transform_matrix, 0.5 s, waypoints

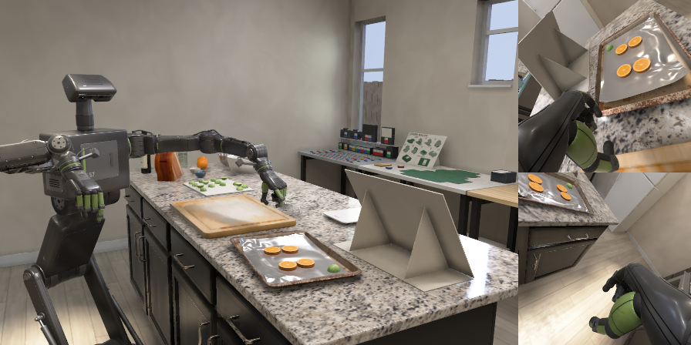R 426 -283 171, 0 -1 -100, 100 0 0, 30, tips 15 15 125, 15 78 125, 7 44 74, -9 41 66, -21 39 60. L 668 320 100, 1 0 -100, -96 26 -1, 27, tips 16 -18 107, 16 -76 107, 6 -43 74, -9 -40 66, -21 -39 59. Base. Camera 1540 -1062 534, -55 82 -18, 83 56 0
right matrix: -0.003 1.000 -0.003 0.426 1.000 0.003 -0.005 -0.283 -0.005 -0.003 -1.000 0.171; gripper: 0.030; thumb: 0.015 0.015 0.125; index: 0.015 0.078 0.125; middle: 0.007 0.044 0.074; ring: -0.009 0.041 0.066; little: -0.021 0.039 0.060
left matrix: -0.264 -0.964 0.006 0.668 -0.964 0.264 -0.004 0.320 0.002 -0.007 -1.000 0.100; gripper: 0.027; thumb: 0.016 -0.018 0.107; index: 0.016 -0.076 0.107; middle: 0.006 -0.043 0.074; ring: -0.009 -0.040 0.066; little: -0.021 -0.039 0.059
base: 0.000 0.000 0.000

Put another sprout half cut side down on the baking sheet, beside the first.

right matrix: -0.003 1.000 -0.004 0.428 1.000 0.003 -0.004 -0.283 -0.004 -0.004 -1.000 0.170; thumb: 0.016 0.016 0.125; little: -0.021 0.039 0.059
left matrix: -0.265 -0.964 0.004 0.669 -0.964 0.265 -0.003 0.319 0.002 -0.004 -1.000 0.098; thumb: 0.016 -0.017 0.107; little: -0.022 -0.039 0.059
base: -0.101 0.058 0.003
